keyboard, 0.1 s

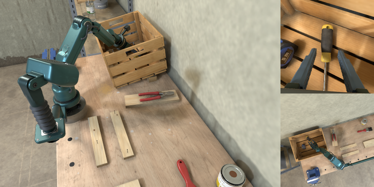R -41 591 1079, 51 70 50, 64 8 -76, 48. Camera 682, -2 64 77, 100 3 0

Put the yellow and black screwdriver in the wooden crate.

> d7 r17 w1 i1 e1 l2
